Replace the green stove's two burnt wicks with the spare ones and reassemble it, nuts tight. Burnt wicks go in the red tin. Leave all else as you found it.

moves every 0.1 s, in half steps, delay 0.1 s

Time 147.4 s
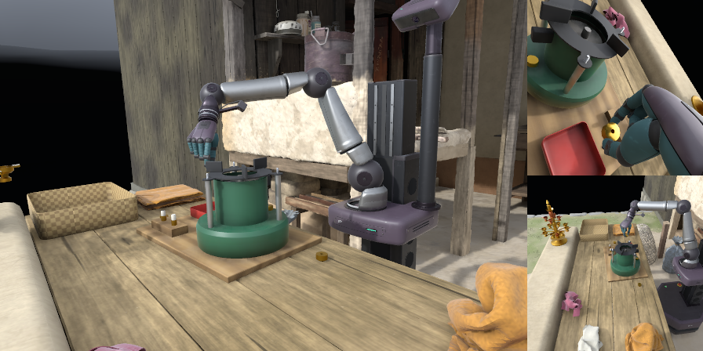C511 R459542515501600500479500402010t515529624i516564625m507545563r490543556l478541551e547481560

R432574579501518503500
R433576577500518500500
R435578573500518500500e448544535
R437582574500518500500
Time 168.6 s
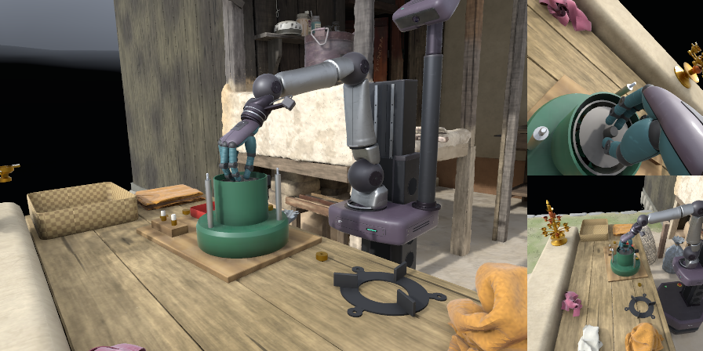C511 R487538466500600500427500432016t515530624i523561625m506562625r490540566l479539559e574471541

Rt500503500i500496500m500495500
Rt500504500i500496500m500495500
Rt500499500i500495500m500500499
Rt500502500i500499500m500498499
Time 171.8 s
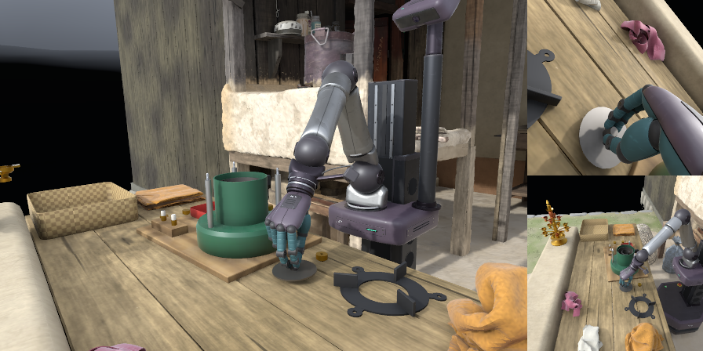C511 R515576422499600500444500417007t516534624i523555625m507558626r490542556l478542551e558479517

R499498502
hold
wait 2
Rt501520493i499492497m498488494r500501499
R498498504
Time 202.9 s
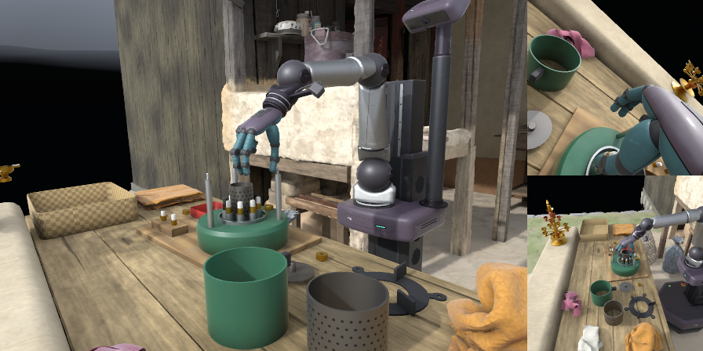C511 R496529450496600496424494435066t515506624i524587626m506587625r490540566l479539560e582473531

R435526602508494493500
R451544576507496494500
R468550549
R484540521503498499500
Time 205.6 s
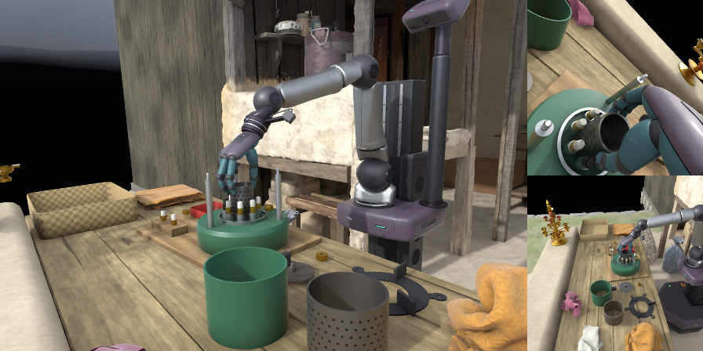C511 R487545466500600500426500432053t515510625i524578626m506579625r490540566l479539560e577474533

Rt501524496i499489498m500490497l501500497
Rt501525496i499487498m500488497r500500497l501501497
R497500501r500500497l501500497
R497490501t502524496r500500497l500500498
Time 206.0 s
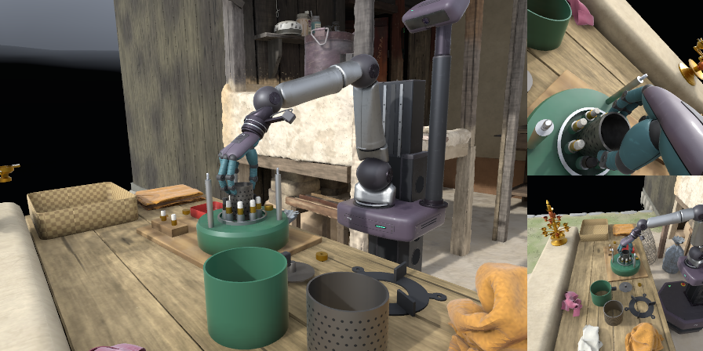C511 R487545466500600500426500432050t515513624i524577625m506578625r490540562l479540556e577474533

R497476501r500500497l500500498
R497460501
R497448501r500501497l500501498
R496438500
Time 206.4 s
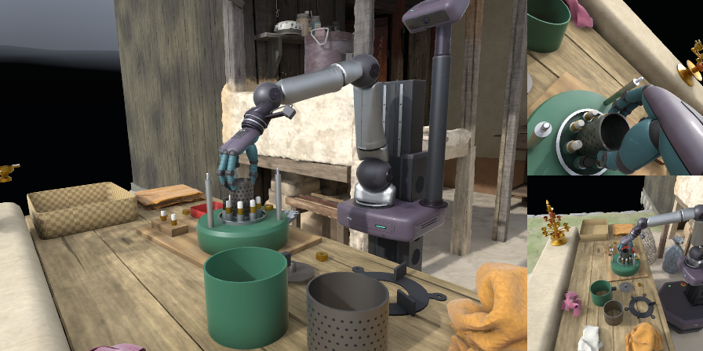C511 R487540466499600500426500432050t515512625i524577625m507578625r490540559l479540553e578473534

R496434498
R496440498r499501499l500501499
R497452501
R497472501
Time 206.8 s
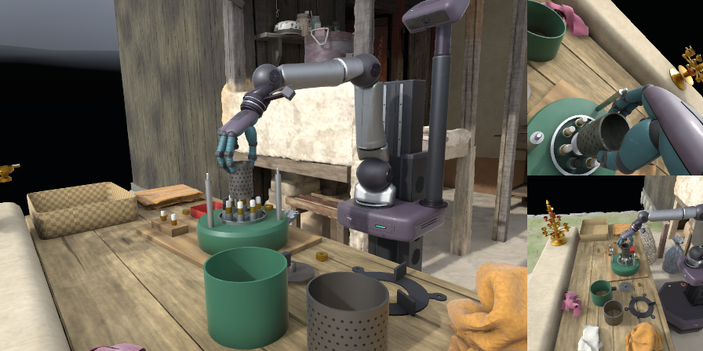C511 R487529466499600500426500432050t515512625i524577625m507578625r490541557l478541552e579473534

Rt503525496r500501499l500501499
hold
hold
hold
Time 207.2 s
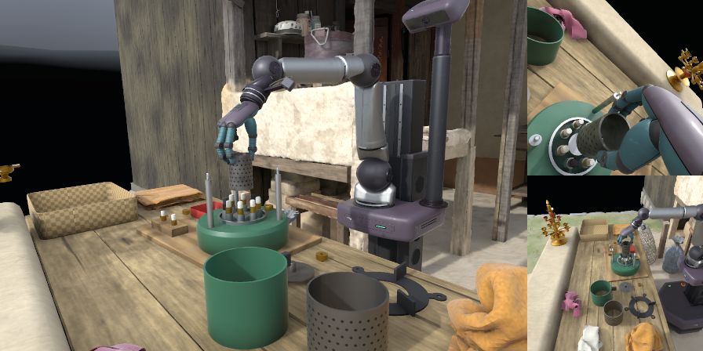C511 R487527466500600500426500432050t515512625i524577625m507578625r490542556l478542551e579473535

hold
R498480499e509498495
R502454496499498497500
R514424484498496499500
R527410471500494500500
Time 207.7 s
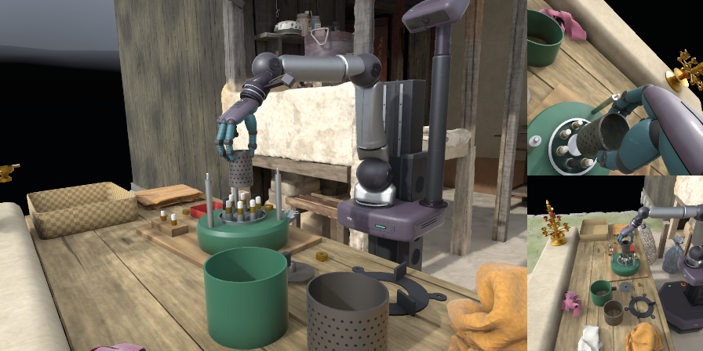C511 R488522465500600500427500432050t515512625i524577626m506578625r490542556l478542551e579473534

R550418450500490500500
R569440433501486498500
R583474422501482498500
R588500415500482500500
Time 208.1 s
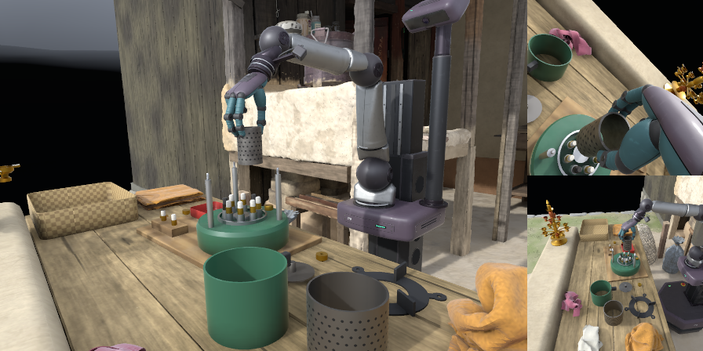C511 R498508456500600500432500427050t515512625i524577625m506578625r490542556l478542551e581473533

R588524415500482500500
R587538417500482500500
R585550418501482498500
R583556422499482497500
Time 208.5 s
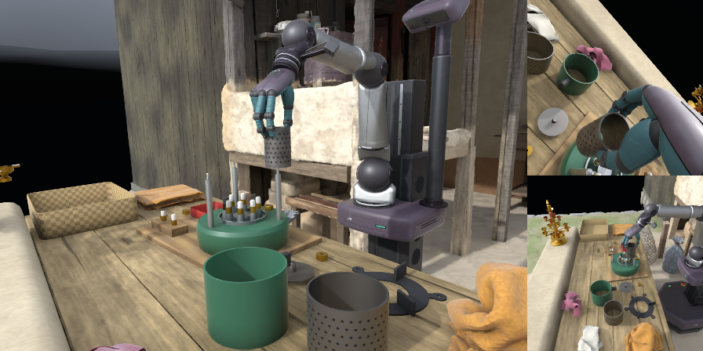C511 R513512441500600500440500420050t515512625i524577625m506578625r490542556l478542551e584473531

R582562424499482497500
R579566425498484499500
R577570426500484500500
R576574427500484500500
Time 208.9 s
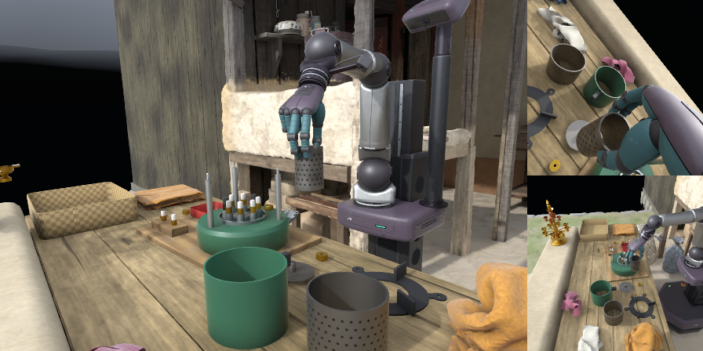C511 R528523428500600500449500414050t515512625i524577626m506578625r490542556l478542551e585474527

R572578430500484500500
R571582434500486500500
R568586435498486499500
R567590437498486499500
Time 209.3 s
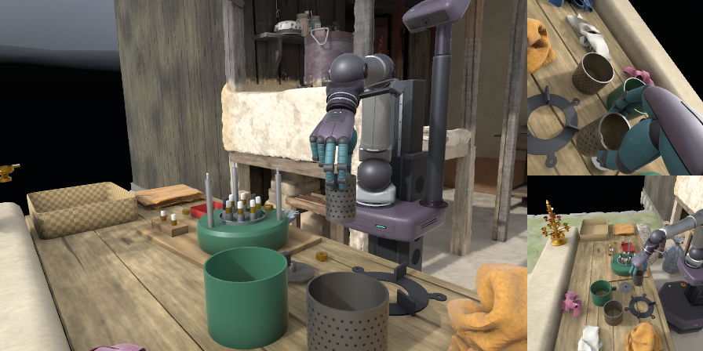C511 R542537415500600501457501410050t515512625i524577625m506578625r490542556l478542551e585476521

R561594440500486500500
R555596448500488500500
R537588464e513524453
R524574478498496499500e512518464
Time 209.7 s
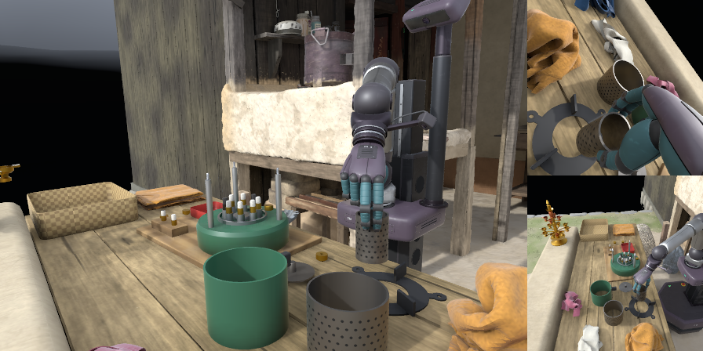C511 R552553405500600501464501407050t515512625i524577625m506578625r490542556l478542551e586480512

R507558490
R502546496
R498528499
R497514501
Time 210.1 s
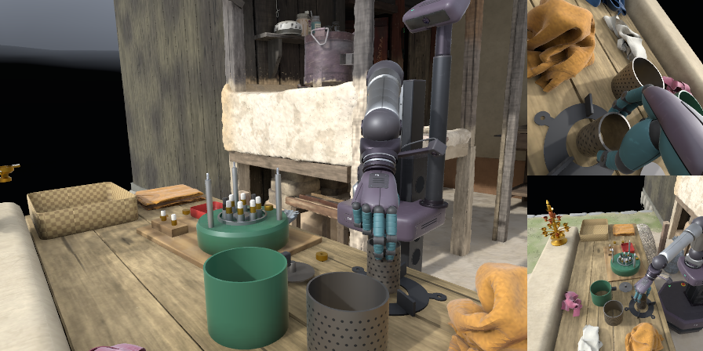C511 R555563403500600500465500406050t515512625i524577625m506578625r490542556l478542551e586482509

hold
hold
hold
Rt502519497i498490498m500491498r500501500
Rt501506500i499497500m500497500r500501500
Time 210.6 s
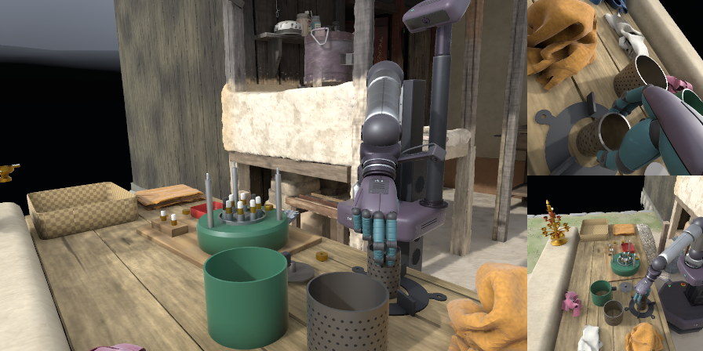C511 R555564403500600500465500406050t515512625i524577625m507578625r490542556l478542551e586482509

R497498501t500499500i500501500m500501500r500499500
R497496501t500497500i501503500m500503500r500499500
R497482501t500496500i500505500m500505500
R496468500t499493500i500510500m500509500r500499504l500498503
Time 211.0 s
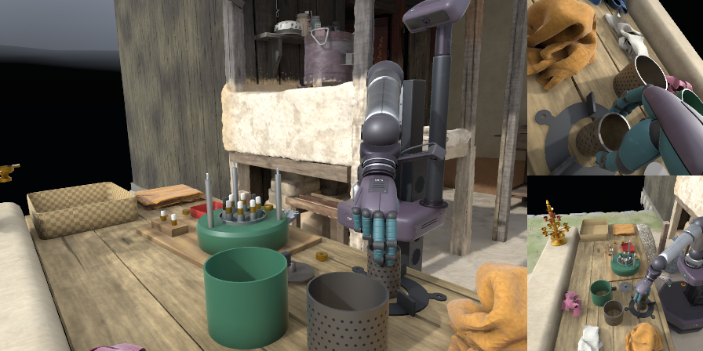C511 R555563403500600500465500406055t516509625i525579626m507580625r490542556l478542551e586481509

R496456500t499496500i499508500m500507500l501497505
R497458501503500499500t500499500r500499507l500499503
R498470499t500501500l501499505
Rr500500504
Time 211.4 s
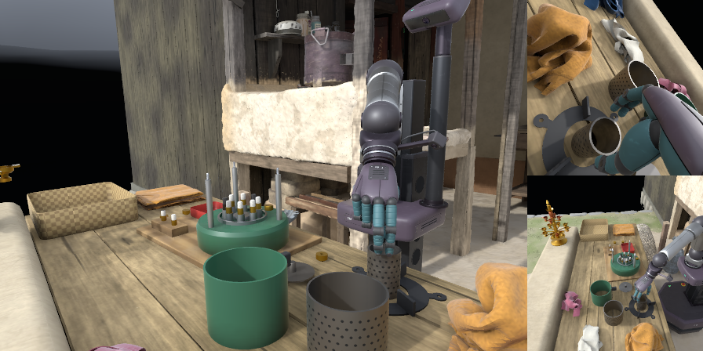C511 R555556403500600500465501406067t515505625i524588626m507588625r490541562l478540555e586481511

Rr500500502l501499504
Rr500500502l500500502
hold
hold
Rt500499500i499502500m499494499
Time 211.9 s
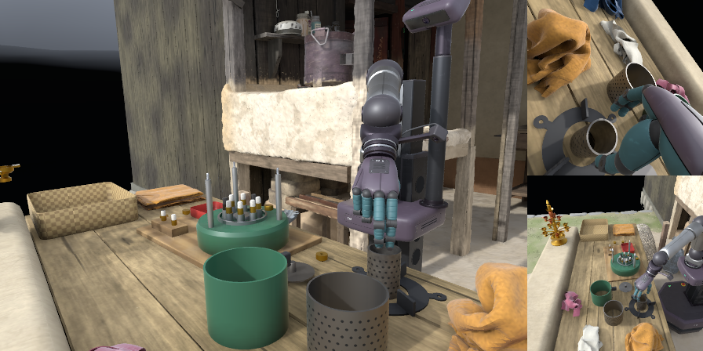C511 R555555403501600501465501406067t515506625i524588626m507588625r490541566l479539560e586481511

Rt500493500i497509500m498478490
Rt500487499i494514499m499463472
Rt500484498i493514498m500465460
Ri495509498m503480462
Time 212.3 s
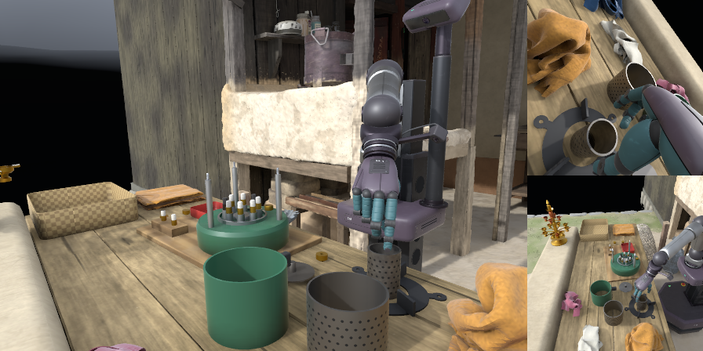C511 R555555403501600501465501406067t515494624i518602625m505550598r490541566l479539560e586481511

hold
hold
Rm500500497
hold
R494500504t500512502i499488502m500500499
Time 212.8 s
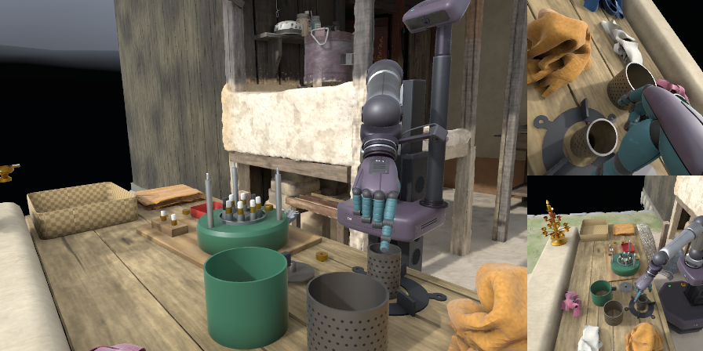C511 R555555403501600501465501406072t515488623i516606624m506544575r490541566l479539560e586481511

R483490517500502500500t500517502i499482502
R469480534500506500500t500516501i500484501
R448470555498512499500t500511500i500489500
R433466572500518500500t500511500i500489500
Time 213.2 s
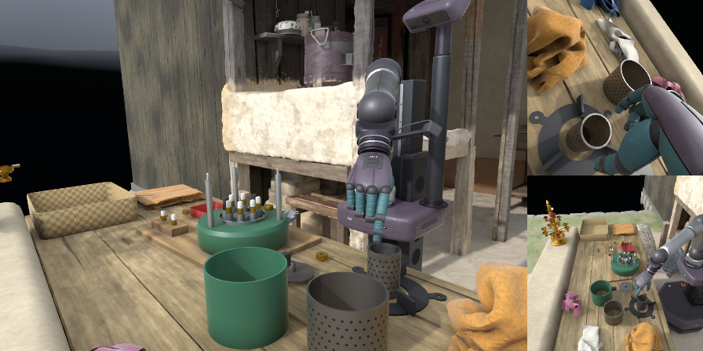C511 R550552408500600500462501407044t515506625i515587625m506544575r490541566l479539560e586478515

R423464585500520500500t500514500i500488500
R420466591500520500500i500488500
R417470592500520500500t500509500i500488500
R417472592500520500500t500509500i500494500
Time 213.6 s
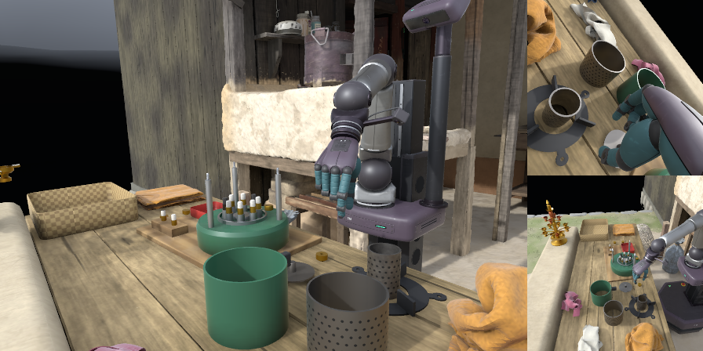C511 R537545423500600500451500413023t515520625i515572626m506544574r490541566l479539560e586474526

R415474593500520500500t500508500i500494500
R417476593500520500500t501505499i501492499m500500499
R417478593502522501500t500501499i500498499m500499500
R417482593502522501500t500501500m500500501
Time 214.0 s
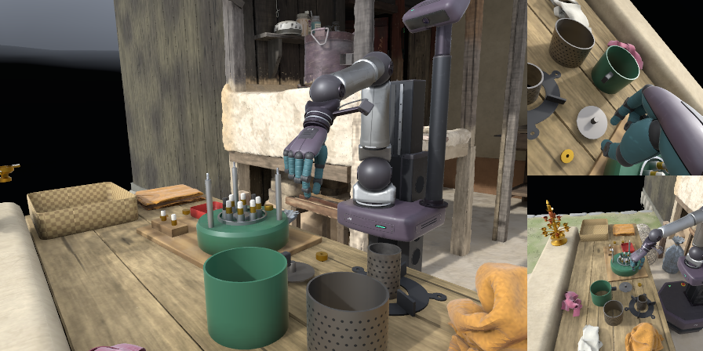C511 R523540440500600499440500420012t515527624i516564625m506543574r490541566l479539560e587472534

R416486595500522500500i499502500m500500501
R414490594500520500500
R414496594501520498500
R415504593501520498500
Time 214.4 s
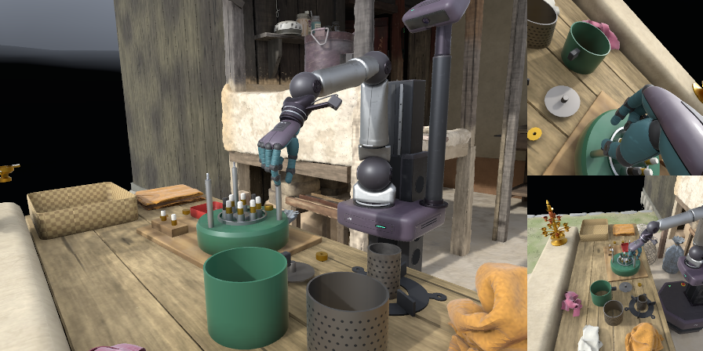C511 R509538456500600499431500428013t517527625i515566625m506543575r490541566l479539560e587471539

R417520592502520501500
R424534582500520500500
R446546559500514500500
R466548535500508500500
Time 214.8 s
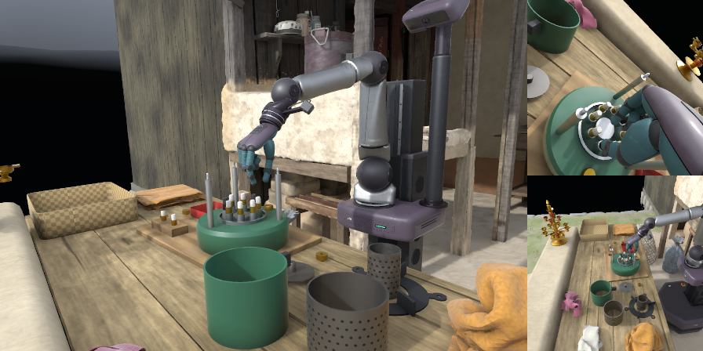C511 R496543471501600499423500436013t515527625i515566625m506543575r490541566l479539560e585471539

R483534517
hold
hold
hold
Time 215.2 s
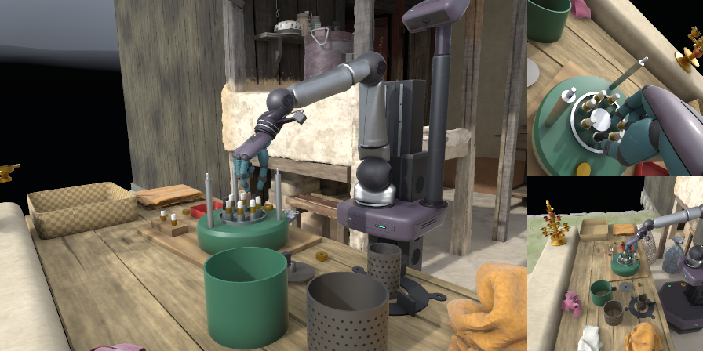C511 R495547473500600500422500437012t515527625i515566625m506543575r490541566l479539560e584471539

R498506499
R498518499
R497534501
R497544501
R496546500
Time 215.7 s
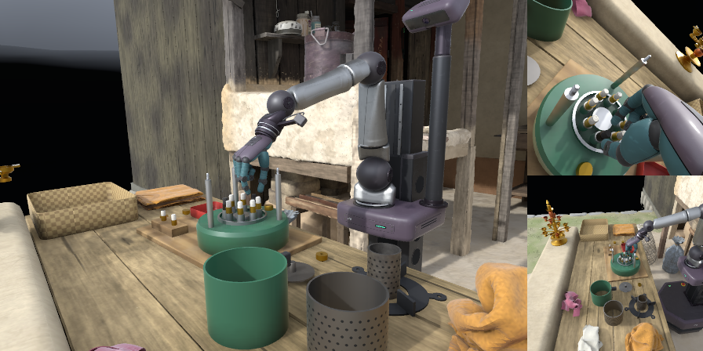C511 R495550473500600500422500437012t515527625i515566625m506543575r490541566l479539560e583472538

R496532500
hold
R497506501
hold
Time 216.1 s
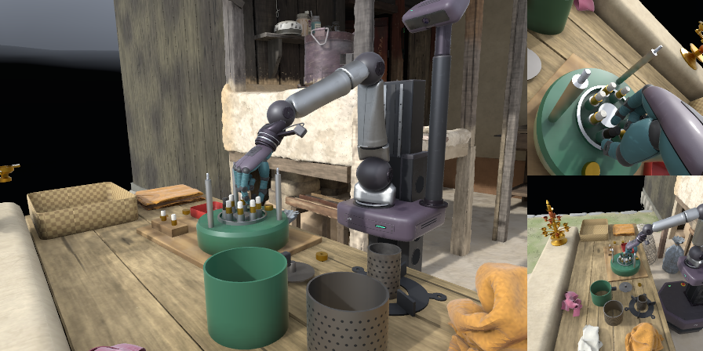C511 R495555473500600500422500437012t515527625i515566625m506543575r490541566l479539560e582472537

hold
Rt499506500i500496501
R496504500
Rt500506500i501495500
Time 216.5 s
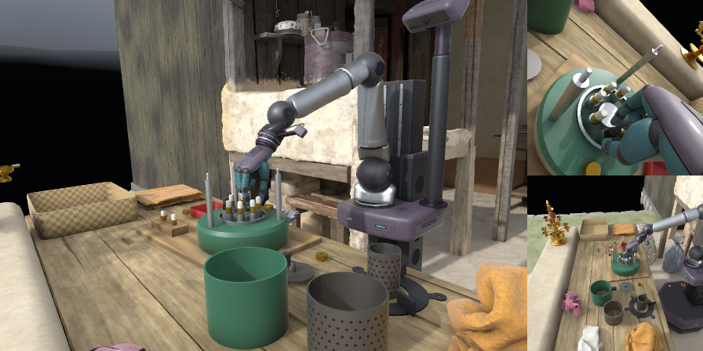C511 R495555473500600500422500437007t515531625i515564626m506543575r490541566l479539560e582472537

Rt500506500i501493500
Rt500505500i501493500
Rt500502499i500498499
R497504501t501506497i501494497m500500498r500500499l500500499
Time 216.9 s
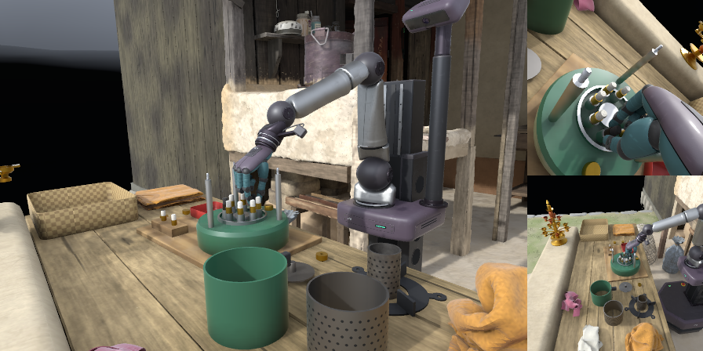C511 R495555473500600500422500437003t515534625i516560627m506543575r490541566l479539560e582472537

Rt501509497i501492497m500500497r500500497l501500497
Rm500500497
R497500501m500500497r500500497
R497484501m500500497r500500497l500500498
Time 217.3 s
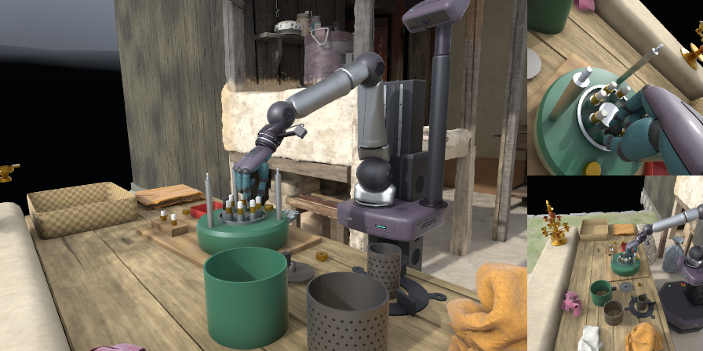C511 R495555473500600500422500437002t515535624i516560626m506544572r490540563l479539557e582472537

R497464501m500500497l500500498
R496444500m500500497r500500497l500500498
R495432502m500500497l500501498
R489414510499500497500
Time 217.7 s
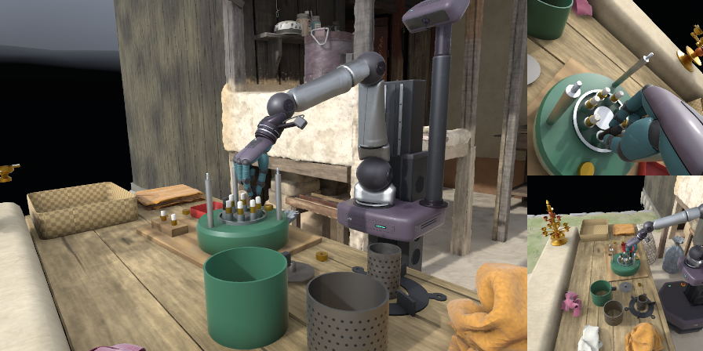C511 R495546473500600500422500437002t515535624i516560626m506544568r490540560l479540554e584471539

R480398519495500496500m500500497r500501498l500501498
R469392534491500491500
R456398548488500488500
R441414565483498483500r499501499l500501500
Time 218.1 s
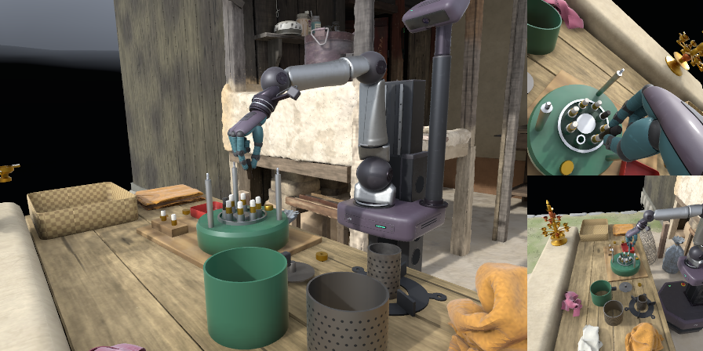C511 R491528478504600495422500437002t515535624i516560626m507544565r490541558l478541552e584471541

R430432580478498481500
R420460591474496479500e444512483
R416488595473496478500
R415522593473496477500
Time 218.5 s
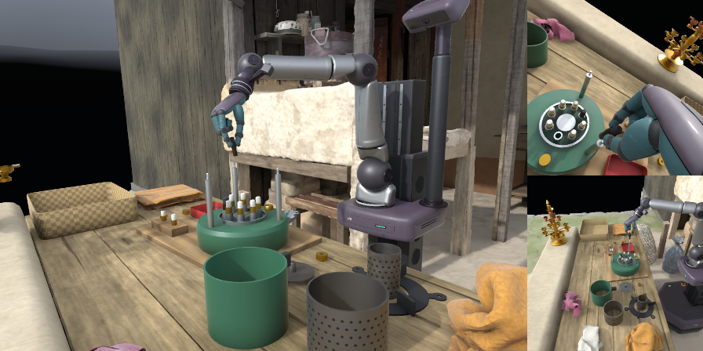C511 R479519492516597481423500436002t515535624i516560626m507544565r490542557l478541552e574473539

R418550590475498477500
R428576579476498480500
R440594567479498484500
R453610553484498488500
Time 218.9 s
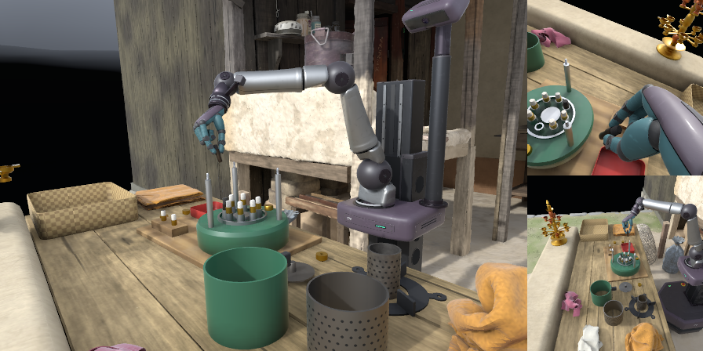C511 R466529506528591468424500435002t515535624i516560626m507544565r490542557l478541552e557479539

R463620540489500490500
R471624528492500494500
R480622519495500496500
R488604512
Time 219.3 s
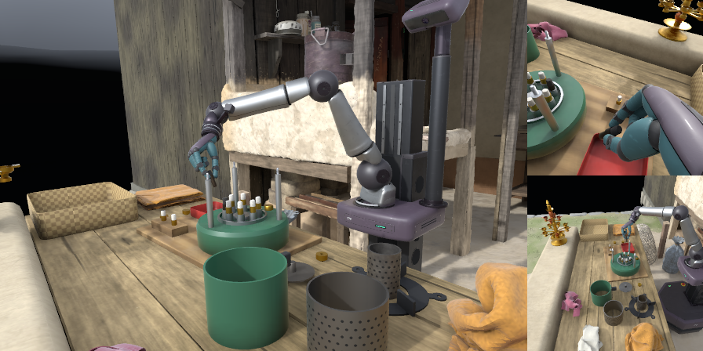C511 R462550512532587463425500434002t515535624i516560626m507544565r490542557l478541552e546485541

R493580506
R496548503
hold
hold
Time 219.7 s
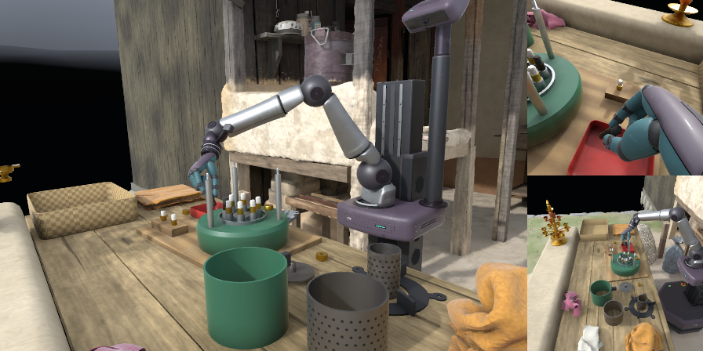C511 R461560513533587463425500434002t515535624i516560626m507544565r490542557l478541552e543487541

hold
hold
R495514502
R494524504e496504494
R491536505498498499500e490510493
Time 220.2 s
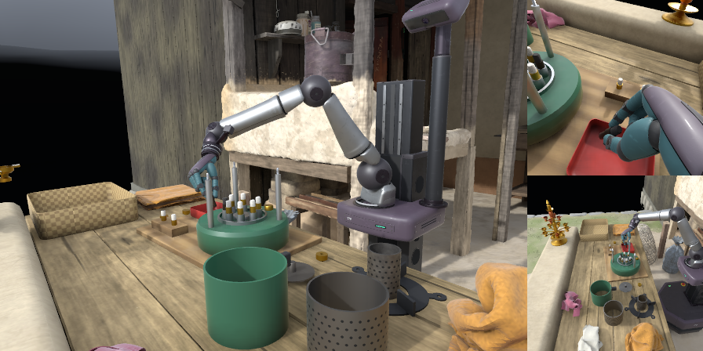C511 R461562513532587463425500434002t515535624i516560626m507544565r490542557l478541552e542488541

R491538505
R490538507
R492534507501498498500
hold
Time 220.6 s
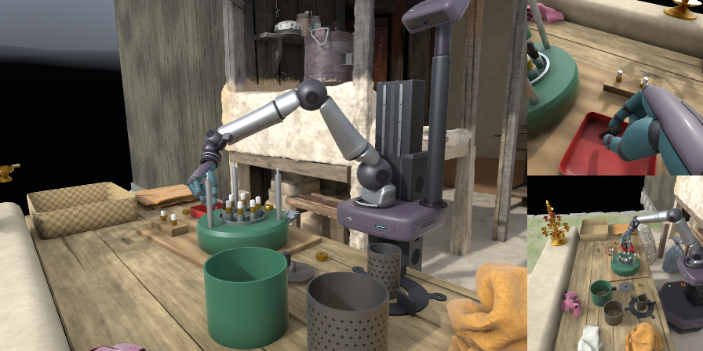C511 R460568514533587462425500433002t515535624i516560626m507544565r490542557l478541552e539491541

R497512501
R498506499500500500500
hold
hold
